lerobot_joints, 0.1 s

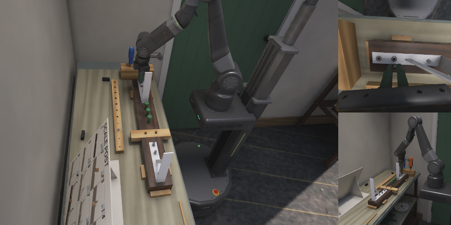R joints 13 37 101 0 42 -21, 458 -159 111, 0 0 -100, -14 99 0, 10. Torso joints 522. Base. Camera 645 829 871, -27 -67 -69, -96 21 17
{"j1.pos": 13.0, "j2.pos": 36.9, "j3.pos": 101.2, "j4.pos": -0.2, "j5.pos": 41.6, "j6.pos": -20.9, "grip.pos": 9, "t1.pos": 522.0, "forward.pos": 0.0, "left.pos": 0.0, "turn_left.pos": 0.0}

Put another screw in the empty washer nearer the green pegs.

{"j1.pos": 13.5, "j2.pos": 37.0, "j3.pos": 102.4, "j4.pos": -0.4, "j5.pos": 40.5, "j6.pos": -21.2, "grip.pos": 0, "t1.pos": 522.0, "forward.pos": -0.1, "left.pos": 0.1, "turn_left.pos": 0.0}
